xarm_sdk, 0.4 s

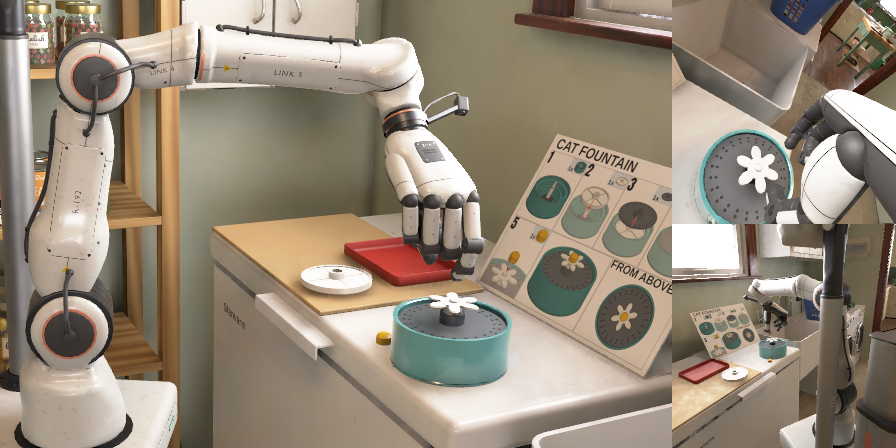R 590 -2 146, 5 1 -100, 41 -91 1, 36, tips 22 27 164, 21 106 165, 9 62 105, -14 57 94, -30 55 85. Base. Camera 441 -1341 596, 0 96 -28, 100 2 4
arm.set_servo_cartesian([589.6, -2.3, 146.3, 179.5, -2.7, 24.4])
arm.set_gripper_position(221)
arm.move_thumb(21.8, 27.2, 164.0)
arm.move_index(21.4, 106.3, 165.5)
arm.move_middle(8.9, 61.7, 105.3)
arm.move_ring(-14.3, 56.8, 93.7)
arm.move_little(-30.3, 55.5, 84.6)
base.move(0.0, 0.0, 0.0)

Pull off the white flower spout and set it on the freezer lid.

arm.set_servo_cartesian([596.8, -6.0, 127.7, 179.6, -1.2, 28.0])
arm.set_gripper_position(224)
arm.move_thumb(21.8, 26.6, 164.4)
arm.move_index(22.1, 106.1, 165.3)
arm.move_middle(8.9, 61.7, 105.4)
arm.move_ring(-14.4, 56.8, 93.8)
arm.move_little(-29.8, 55.5, 84.6)
